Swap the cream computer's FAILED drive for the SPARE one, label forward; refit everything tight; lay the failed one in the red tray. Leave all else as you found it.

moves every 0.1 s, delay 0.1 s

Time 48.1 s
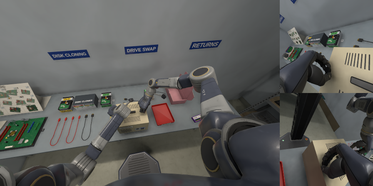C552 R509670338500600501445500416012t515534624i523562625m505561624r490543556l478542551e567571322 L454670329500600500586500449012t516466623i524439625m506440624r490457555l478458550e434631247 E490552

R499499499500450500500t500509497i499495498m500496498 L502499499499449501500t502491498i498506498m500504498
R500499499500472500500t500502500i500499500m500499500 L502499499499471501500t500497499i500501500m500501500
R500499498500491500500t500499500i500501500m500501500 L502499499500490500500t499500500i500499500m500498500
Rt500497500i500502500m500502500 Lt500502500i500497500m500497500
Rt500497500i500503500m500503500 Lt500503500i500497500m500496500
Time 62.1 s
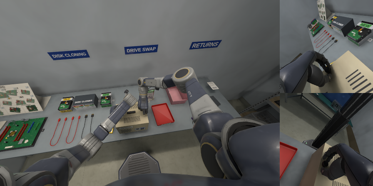C552 R508670337500600499500499400025t514527624i524567626m506567625r490542559l478541553e549574324 L455670329500600500600500506021t514471624i524434625m505436625r490459556l478458551e439625266 E490552

Rr500500504 Li500501500
R500499498501515500500m501500500r500500503l500500503 L499499499500516500500i500502500
R501499498501540500500r500500502 L499500498500540500500
R501499498500553500500l500500502 L500500497500553500500
R501499498500555501500r500500502 L502500497500555500500t501501500i500499500m500498500r500501502l500501503
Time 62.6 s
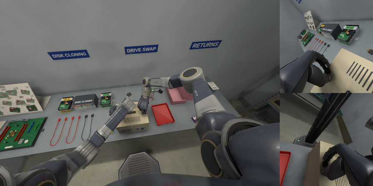C552 R509670337501600500462500408025t515527624i524567626m507567625r490541564l478539558e558573322 L454670329500600500594500467020t514471624i524435625m505436625r490459556l478458551e436628259 E490552

R501498498500552501500r500499501 L502500497500551500500m501498500r500501506
R501498499500546500500r500499501l501500501 L501499498501546499500t501502500
R500499499500542500500r500499501 L500499499501542499500t500501500l500500502
R499500499500540500500 L499500500501541500500r500500502
R499500500501540500500 L499500500501541500500l500500502
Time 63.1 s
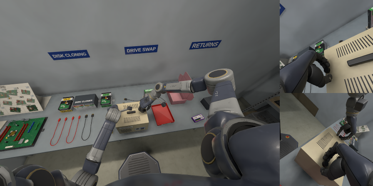C552 R509670337500600499404500473025t515527624i524567626m507567625r490540566l479539560e581570317 L454670329500600499533499406024t515472624i524434625m506433625r490460562l478459554e440633232 E490552

R499500499501540501500 L499500499501540500500
R499499499501538501500 L498499499501538500500r500500501
R499499499500534500500 L498499499501535500500r500500502l501500502
R498499500500531500500e476480512 L499500499501532500500i500499500e493501507
R498499500501532500500e482492508 L499500499500532500500r500500502e475499518
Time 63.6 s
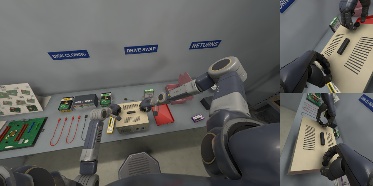C552 R508670337499600499409500542025t515527624i524567626m507567625r490540566l479539560e581558318 L454670329500600500464500407023t515473624i524434625m506434625r490460564l478460557e442633229 E490552

R499499500501540500500e491508504 L501500499499541500500m500499500l500500501
R500500500500551500500e500530499 L496502497499554501500r500500501
R501500499500557499500 L498500497500559500500l500501501
R501500498500559499500 L499499499500559499500
R499500499500559499500e475546500 L498499499499559499500
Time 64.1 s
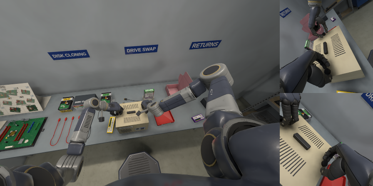C552 R508669337499600500476500597025t515527624i523567626m507567625r490540566l479539560e577566319 L454670329499600501405500470025t515473624i524433625m506433625r490460566l478460558e422629246 E490552

R499500500500559500500e467543499 L499499499499559500500l501501501
R499500500500559500500e465539497 L500499500500559500500
R499500500500559500500t500502500i500496500m500498500 L500499500500559500500t500498500i500502500m500502500
R500499499500559500500t500505500i500494500m500495500e466532492 L501499499500558500500t500496500i500504500m500504500
R501500499500558499500i500494500 L501499499500556500500m500504500
